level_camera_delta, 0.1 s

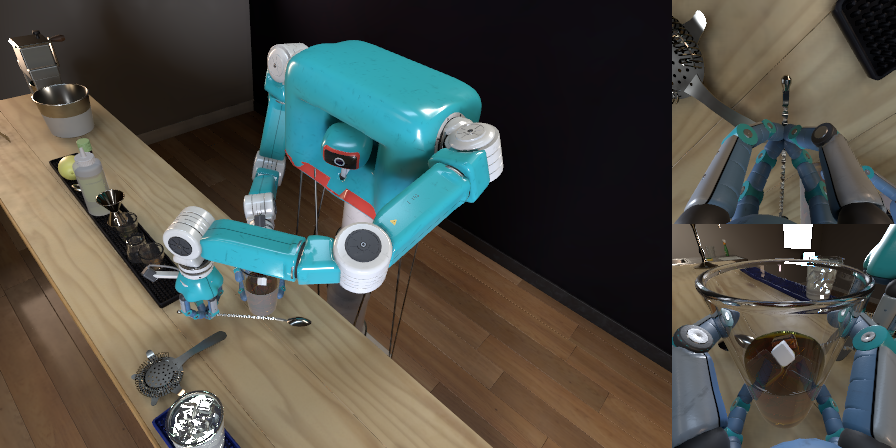R -99 705 602, 14 20 -97, -72 69 4, 101, tips 0 -63 123, 60 0 123, 0 52 123, -50 0 123. L -205 721 542, -1 100 0, -73 -1 68, 1, tips 0 7 121, 7 0 122, 0 -8 122, -8 0 122. Camera 1821, 5 65 75, 100 -8 0

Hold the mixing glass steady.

R500500500500500500485t499509501i487507501m494482499r518506498 L500500500500500500499t500493496i487500492m500514491r514500491
